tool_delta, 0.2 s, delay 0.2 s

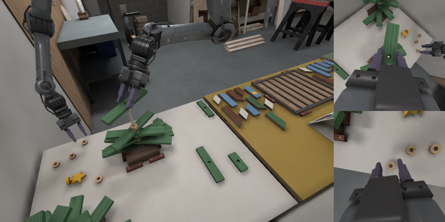R -500 630 472, 33 86 -38, -76 0 -65, 46. L -178 366 426, -39 72 -58, -83 0 56, 39. Base. Camera 696, -4 70 71, 100 6 0

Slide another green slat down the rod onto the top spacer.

R492501515500514500500 L478500524489500512461 B500500500
